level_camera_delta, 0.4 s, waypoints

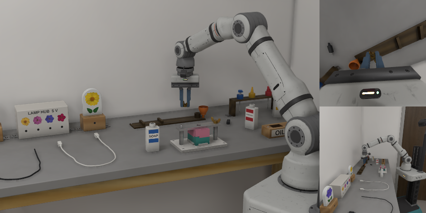R 101 531 1919, 0 100 0, -100 0 3, 15. Base. Camera 613, 0 27 96, 100 1 0

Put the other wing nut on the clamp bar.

R484452338499499500485 B500500500
